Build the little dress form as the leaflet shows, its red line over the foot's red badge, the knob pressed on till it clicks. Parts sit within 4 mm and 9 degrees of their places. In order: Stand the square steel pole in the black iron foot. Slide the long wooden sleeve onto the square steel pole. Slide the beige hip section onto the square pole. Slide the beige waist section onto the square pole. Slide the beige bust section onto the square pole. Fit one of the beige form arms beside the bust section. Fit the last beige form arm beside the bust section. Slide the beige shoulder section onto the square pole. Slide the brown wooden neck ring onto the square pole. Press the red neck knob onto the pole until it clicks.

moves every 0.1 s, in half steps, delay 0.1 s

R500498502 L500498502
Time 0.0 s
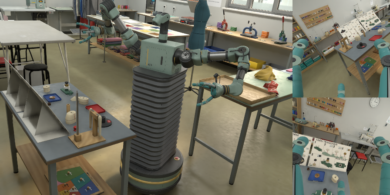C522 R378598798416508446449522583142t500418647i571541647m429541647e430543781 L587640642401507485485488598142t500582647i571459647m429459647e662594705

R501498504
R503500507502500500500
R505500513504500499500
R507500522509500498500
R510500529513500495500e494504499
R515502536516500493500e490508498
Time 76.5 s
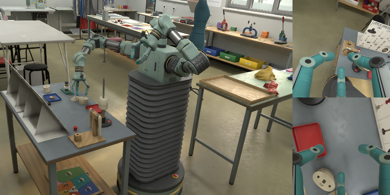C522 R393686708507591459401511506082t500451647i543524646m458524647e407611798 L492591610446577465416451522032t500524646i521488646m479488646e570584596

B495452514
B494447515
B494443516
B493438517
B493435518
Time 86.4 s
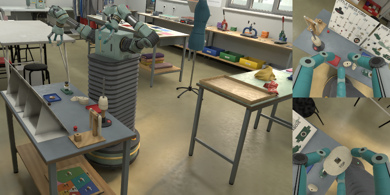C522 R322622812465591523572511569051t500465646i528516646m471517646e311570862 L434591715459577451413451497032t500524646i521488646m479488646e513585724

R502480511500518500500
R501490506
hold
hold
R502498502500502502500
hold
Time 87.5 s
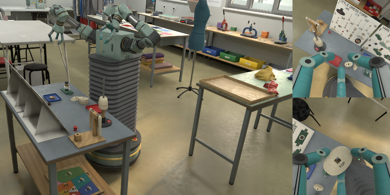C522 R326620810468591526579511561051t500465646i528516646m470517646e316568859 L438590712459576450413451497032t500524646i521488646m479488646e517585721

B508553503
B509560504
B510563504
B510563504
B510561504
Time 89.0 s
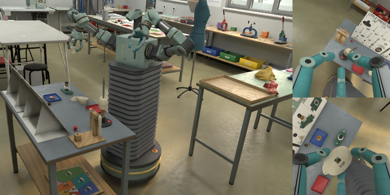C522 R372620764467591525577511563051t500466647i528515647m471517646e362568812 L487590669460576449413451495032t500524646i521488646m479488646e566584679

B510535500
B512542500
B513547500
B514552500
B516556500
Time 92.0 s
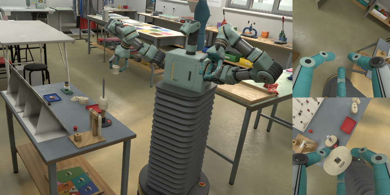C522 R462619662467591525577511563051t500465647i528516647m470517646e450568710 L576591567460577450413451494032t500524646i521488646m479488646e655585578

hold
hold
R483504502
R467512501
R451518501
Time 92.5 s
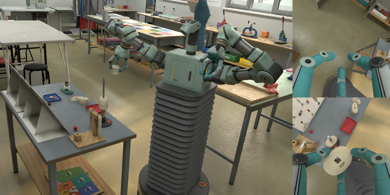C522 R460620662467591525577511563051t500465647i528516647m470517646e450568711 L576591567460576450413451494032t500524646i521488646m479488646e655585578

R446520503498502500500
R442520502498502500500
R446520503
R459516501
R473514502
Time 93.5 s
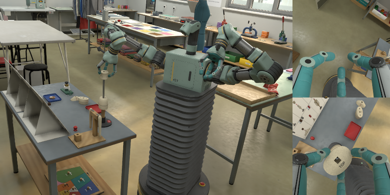C522 R445629662467591525578511562051t500465647i528516647m470516646e446575715 L576591567460577450413451494032t500524646i521488646m479488646e655585578

R502518502
R502518502
R502516502
R502512500
hold
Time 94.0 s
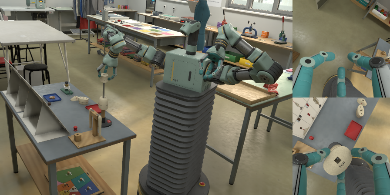C522 R445634662467591525578511562051t500465647i528516647m470516646e445578715 L576591567460577450413451494032t500524646i521488646m479488646e655585578

R502498500
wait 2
R502512502t500506498i496496498m506496498
R502528502502500502500i497496499m505496499
R502542500503500505500t500505499
R504546501505500505500i497497499m504496499
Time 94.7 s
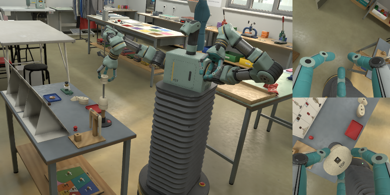C522 R445637662467591525578511562051t500465646i528515647m471517646e444580714 L576591567460576450413451494032t500524646i521488646m479488646e655585578

R504552501503500505500
R504562501503500503500
R502570502502500502500m504497499
R502572502
R502560502500500502500
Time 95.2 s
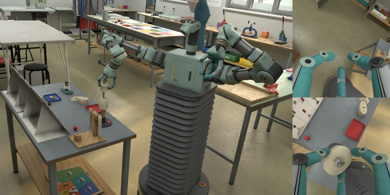C522 R445650662464589528577511562052t500465647i529515647m470517646e441587710 L576591567460577450413451494032t500524646i521488646m479488646e655585578

R502546502t500505499
R502530502i497498499
R502522502
R502512502
hold
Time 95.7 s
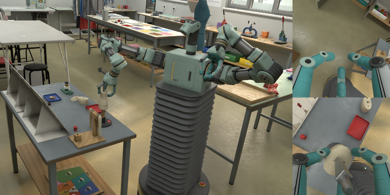C522 R445661662463589528577512562052t500465647i529516647m471517646e439594708 L576591567460577450413451494032t500524646i521488646m479488646e655585578

hold
Rt500503499i497498499m502497499
Rt500501500i499499500m501499500
Rt500499500i501500500m499500500
Rt500498500i502501500m498501500
Rt500497500i503502500m497502500
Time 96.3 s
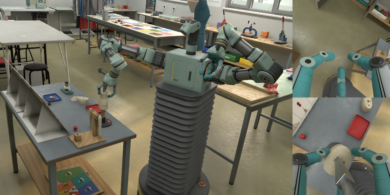C522 R445662662463589528577512562053t500464647i529516647m470517646e439594708 L576591567460576450413451494032t500524646i521488646m479488646e655585578

Rt500496500i504503500m496502500
Rt500495500i506504500m495503500
Rt500497500
Ri503502500
hold
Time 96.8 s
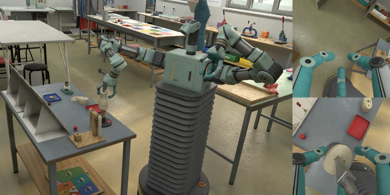C522 R445662662463589528577512562064t500459647i534519647m466520646e439594708 L576591567460577450413451494032t500524646i521488646m479488646e655585578

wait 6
R504482499t500492500i506504500m493504500
R509466496
R521452486t500494500
R534448477m498501500
R548450466
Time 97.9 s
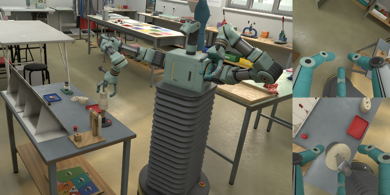C522 R447657661463589528577512562080t500451647i541524647m458524646e440591707 L576591567460577450413451494032t500524646i521488646m479488646e655585578

R555452455
R544456440498496500500
R522456427494490499500
R488458415491482496500
R460460411489478495500
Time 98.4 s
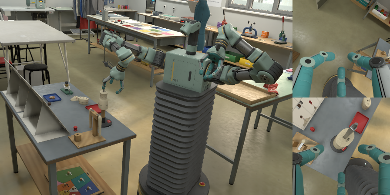C522 R456647648463589526576513564081t500451647i542524647m458524646e445584694 L576591567460577450413451494032t500524646i521488646m479488646e655585578

R438466411486476497500
R424472416484476497500
R411486427484476497500
R402500442484474497500
R396526469484474497500
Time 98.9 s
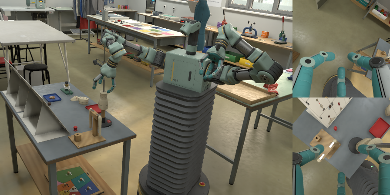C522 R442640627463592510564517575081t500451647i542524647m458524646e447582690 L576591567460576450413451494032t500524646i521488646m479488646e655584578

R397550494484474497500
R404570520484476497500
R415582535484476497500
R427588545484476497500
R436592551484474497500
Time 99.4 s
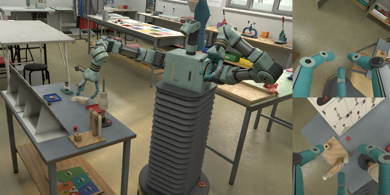C522 R420652625466594493548524584081t500451647i542524647m458524646e440595700 L576591567460577450413451494032t500524646i521488646m479488646e655585578

R443594553484474497500
R449596554484474497500
R453596555485476495500
R457596558485476495500
R459590555486478497500
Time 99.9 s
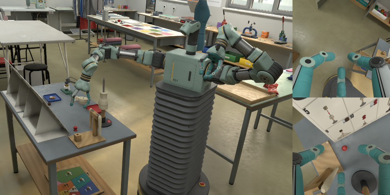C522 R406675636473593475531533589081t500451647i542524647m458524646e437612719 L576591567460576450413451495032t500524646i521488646m479488646e655585578

R467580548488480497500
R476558534490486498500
R487536524492490498500
R495516511
hold
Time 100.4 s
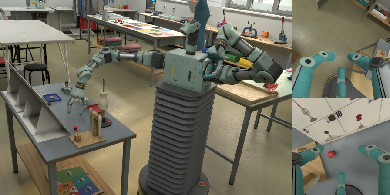C522 R399692645479591464520540590081t500451647i542524647m458524646e438620730 L576591567460577450413451494032t500524646i521488646m479488646e655585578

hold
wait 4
R504496499
hold
hold
hold
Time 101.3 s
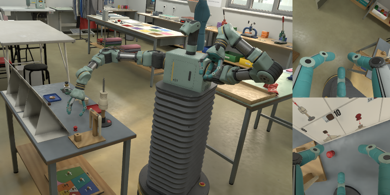C522 R399693646480591463519541589081t500451647i542524647m458524646e438621730 L576591567460577450413451494032t500524646i521488646m479488646e655585578

B499500499
B495498491
B486495475
L503496507 B475492458
B467489444
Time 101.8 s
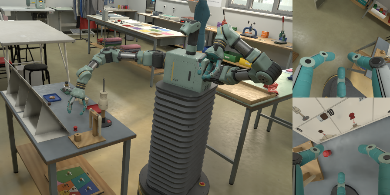C522 R398693653478591464522540589081t500451647i542524647m458524646e440621737 L573592568458577451413451497032t500524646i521488646m479488646e652585578

B462487435
B460487432
B462488435
B467489443
B475492456
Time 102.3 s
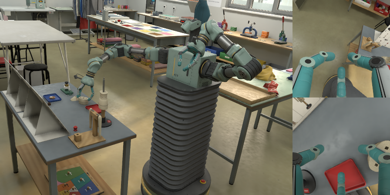C522 R400693716471591469541541581081t500451647i542524647m458524646e459621787 L551590595448576461415451517032t500524646i521488646m479488646e630584583

R501498494 B485495474
hold
hold
hold
hold
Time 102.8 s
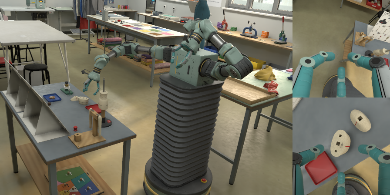C522 R404693737468591472548541578081t500451647i542524647m458524646e469621803 L545591603445577466416451524032t500524646i521488646m479488646e623585587

hold
hold
hold
hold
hold
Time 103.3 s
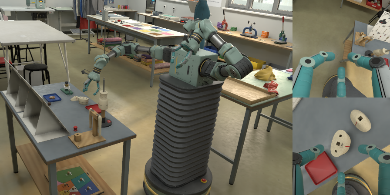C522 R405692737468591472548541578081t500451647i542524647m458524646e470621804 L545591604445576466416451524032t500524646i521488646m479488646e623585587

hold
hold
R498508500
R491522496
R483538492
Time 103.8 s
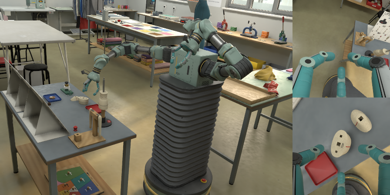C522 R404693737468591472548541578081t500451647i542524647m458524646e470621803 L545591603445577466416451524032t500524646i521488646m479488646e623585587

R480544489
R484542490
R488536489
R492530490
R494526490
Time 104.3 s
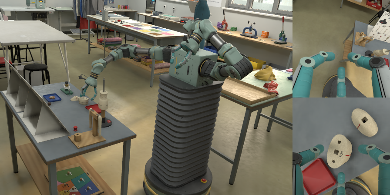C522 R400703735469591472548540578081t500451647i542524647m458524646e467625797 L545591603445577466416451524032t500524646i521488646m479488646e623585587

R495520493
R495514495
hold
R500500498
hold
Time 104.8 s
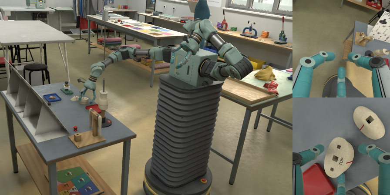C522 R398708733469591472548540578081t500451647i542524647m458524646e466628794 L545591603445577466416451524032t500524646i521488646m479488646e623585587

hold
Rt500505500i496498500m504497500
hold
Rt500505500i496497500m504498500
Rt500505500i496497500m504498500
Rt500505500i496497500m504498500
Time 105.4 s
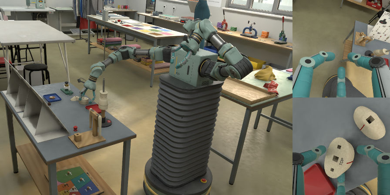C522 R398708733468591472548541578073t500456647i539522647m461522646e466628794 L545591603445577466416451524032t500524646i521488646m479488646e623585587

Rt500505500i495498500m504498500
Rt500505500i495498500m504498500
Rt500501500i495497500m504498500
Rt500502499i497498499m502499500
Rt500506499i493496498m507496499
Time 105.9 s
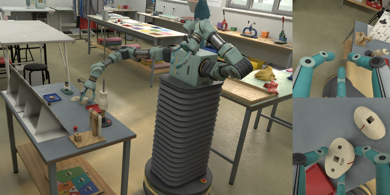C522 R398708733468591472548541578063t500461647i534520647m465520647e466628794 L545591603445577466416451524032t500524646i521488646m479488646e623585587

Rt500510498i490494497m510494498
Rt500509498i490494497
hold
hold
R502478500
R503460497m509494497
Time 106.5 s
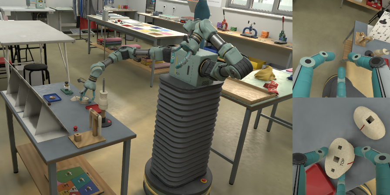C522 R398708733468591472548541578061t500462647i533519647m466520647e466628794 L545591603445577466416451524032t500524646i521488646m479488646e623585587

R505436477500506500500
R510426453500510500500
R514416427500516500500
R516414416500520500500
R520410410500524500500
